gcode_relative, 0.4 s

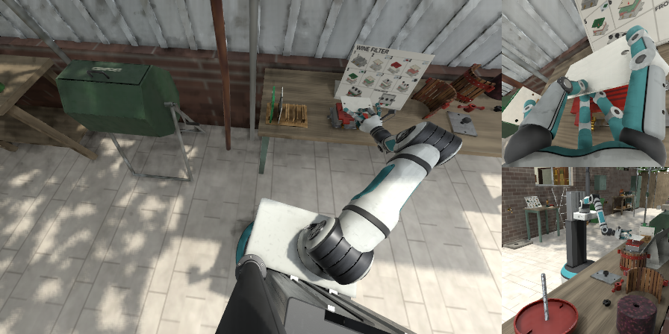R 831 -172 121, 87 47 -15, -13 -6 -99, 0, tips 0 -7 145, 89 -29 145, 5 6 147, -6 6 147, -100 -33 140. Base. Camera 2 204 825, 41 13 -90, 29 -96 0

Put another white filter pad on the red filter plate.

G91 G1 X-0.1 Y-0.5 Z-10.1 A-0.6 B2.1 C0.0 S30.2
M100 (ring) 0.0 1.0 0.0
